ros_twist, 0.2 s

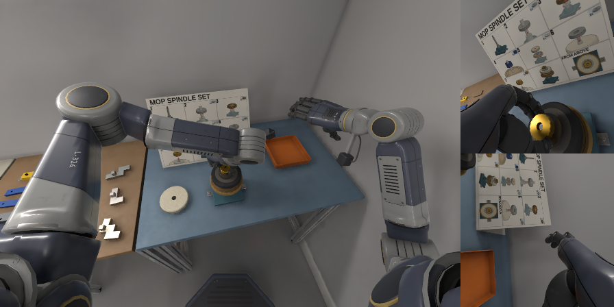R 561 -278 261, 59 -20 -78, 54 82 20, 96, tips 15 -36 106, 21 130 107, 4 130 108, -13 131 104, -31 125 83. L 464 15 158, 0 0 -100, -78 -62 0, 33, tips 15 -21 124, 24 -69 126, 6 -68 125, -10 -43 56, -22 -42 50. Base. Head 0 49. Camera 112 -1 636, 66 0 -75, 0 -100 0

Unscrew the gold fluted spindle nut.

right_twist: {linear: {x: 0.000, y: 0.000, z: 0.000}, angular: {x: 0.00, y: 0.00, z: 0.00}}
right_gripper: {position: 0.096}
right_thumb: {thumb_x: 0.000, thumb_y: 0.000, thumb_z: 0.000}
right_index: {index_x: 0.000, index_y: 0.000, index_z: 0.000}
right_middle: {middle_x: 0.000, middle_y: 0.000, middle_z: 0.000}
right_ring: {ring_x: 0.000, ring_y: 0.000, ring_z: 0.000}
right_little: {little_x: 0.000, little_y: 0.000, little_z: 0.000}
left_twist: {linear: {x: -0.002, y: 0.000, z: 0.000}, angular: {x: -0.02, y: 0.00, z: 1.92}}
left_gripper: {position: 0.018}
left_thumb: {thumb_x: 0.000, thumb_y: 0.000, thumb_z: 0.000}
left_index: {index_x: 0.000, index_y: 0.000, index_z: 0.000}
left_middle: {middle_x: 0.002, middle_y: -0.005, middle_z: 0.000}
left_ring: {ring_x: 0.000, ring_y: 0.000, ring_z: 0.000}
left_little: {little_x: 0.000, little_y: 0.000, little_z: 0.000}
cmd_vel: {linear: {x: 0.000, y: 0.000}, angular: {z: 0.00}}
head: {pan: 0.00, tilt: 0.00}
